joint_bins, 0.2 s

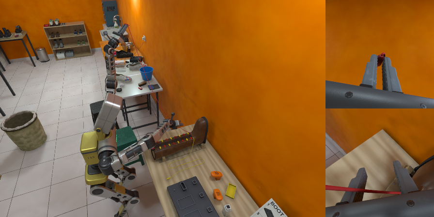R joints 97 -17 -117 39 -90 33 -1, 654 176 164, 65 41 -65, 76 -46 47, 48. L joints 158 44 -69 52 -140 49 11, 304 473 959, 68 35 64, 45 -89 0, 11. Torso joints 331. Base. Camera 240 -953 1286, 18 77 -61, 97 -24 -1

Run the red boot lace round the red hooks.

122 123 131 114 132 128 116 111 128 128 128 128 128 128 128 1 128 128 128 128
